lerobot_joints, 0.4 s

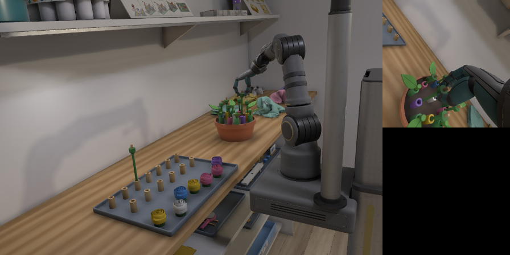R joints 41 11 -19 91 47 68 -84, 388 -297 224, 10 1 -100, 98 18 10, 15, tips 13 24 104, 20 52 105, 5 52 105. Torso joints 539. Base. Camera -167 1029 524, 51 -81 -30, -85 -51 -8
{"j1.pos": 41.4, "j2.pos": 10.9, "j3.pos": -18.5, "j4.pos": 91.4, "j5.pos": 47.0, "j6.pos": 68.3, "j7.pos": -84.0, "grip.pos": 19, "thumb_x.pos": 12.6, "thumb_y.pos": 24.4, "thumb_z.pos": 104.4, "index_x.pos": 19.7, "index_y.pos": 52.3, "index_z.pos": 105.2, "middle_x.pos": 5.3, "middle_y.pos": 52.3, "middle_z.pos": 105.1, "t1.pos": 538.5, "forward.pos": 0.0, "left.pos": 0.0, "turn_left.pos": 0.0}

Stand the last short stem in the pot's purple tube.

{"j1.pos": 40.8, "j2.pos": 11.6, "j3.pos": -18.6, "j4.pos": 91.4, "j5.pos": 45.2, "j6.pos": 68.1, "j7.pos": -82.2, "grip.pos": 1, "thumb_x.pos": 13.5, "thumb_y.pos": 36.8, "thumb_z.pos": 100.7, "index_x.pos": 18.7, "index_y.pos": 46.7, "index_z.pos": 104.0, "middle_x.pos": 5.0, "middle_y.pos": 47.5, "middle_z.pos": 103.1, "t1.pos": 538.5, "forward.pos": 0.0, "left.pos": 0.1, "turn_left.pos": 0.0}
